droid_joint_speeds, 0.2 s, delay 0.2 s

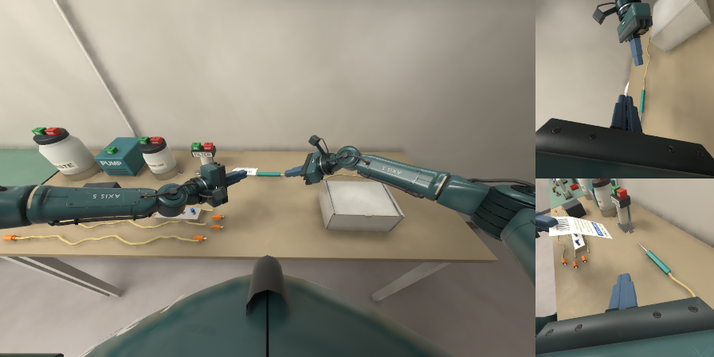R joints 67 40 -84 82 -66 33 -52, 575 -75 153, 31 76 -57, 93 -37 1, 0. L joints 79 53 -110 116 -34 -24 -144, 509 78 210, 69 -67 -26, -34 1 -94, 0. Torso joints 457. Base. Head 0 45. Camera 110 0 588, 71 0 -70, 0 -100 0

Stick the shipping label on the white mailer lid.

[0.00, -0.01, 0.00, -0.01, 0.00, 0.00, 0.00, 1.00, -0.01, 0.00, 0.01, -0.01, -0.01, 0.01, 0.01, 1.00, 0.000, -0.016, -0.177, 0.01, 0.00, 0.00]
